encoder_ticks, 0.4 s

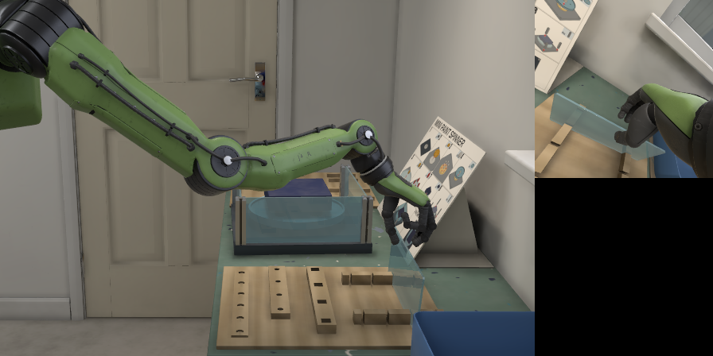R joints 38 30 58 -69 37, 624 -500 140, 0 -2 -100, 63 -77 2, 24, tips 15 27 124, 24 66 125, 7 66 125, -10 40 66. Torso joints 768. Base. Camera -549 -1209 627, 71 65 -27, 68 -74 1
2482,2384,2704,1268,2474,24,15,27,124,24,66,125,7,66,125,-10,40,66,768,0,0,2048

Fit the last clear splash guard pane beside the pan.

2478,2377,2638,1346,2474,24,15,26,124,24,66,125,7,66,125,-10,40,66,768,0,0,2048
